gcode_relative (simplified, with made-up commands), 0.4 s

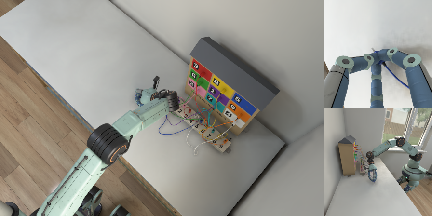R 604 103 31, 3 69 -72, -2 -72 -69, 2, tips 0 -5 143, 11 3 145, -10 3 145. Base. Camera 191 -310 1284, 32 21 -92, 58 -81 1

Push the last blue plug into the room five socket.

G91 G1 X-0.7 Y-4.4 Z24.5 A0.0 B0.0 C0.0 S2.2
M100 (index) -1.0 -0.8 0.1
